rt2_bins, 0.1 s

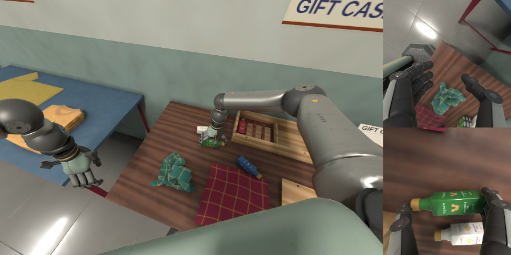R 567 -242 831, 0 1 -100, 28 96 1, 126, tips 0 -79 143, 23 74 146, 0 77 145, -23 75 146. L 410 302 1014, -1 0 -100, 100 -1 -1, 56, tips 0 38 145, 23 -36 146, 0 -36 146, -23 -36 146. Base. Head -12 50. Camera 131 -15 1533, 63 -13 -77, -21 -98 0

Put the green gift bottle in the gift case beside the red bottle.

0 128 128 133 128 128 128 6 128 128 128 128 128 128 128 128 128 128 128 128 128 128 128 128 128 128 143 128 128 128 128 128 128 128 128 128 128 128 128 128 128 128 128 128
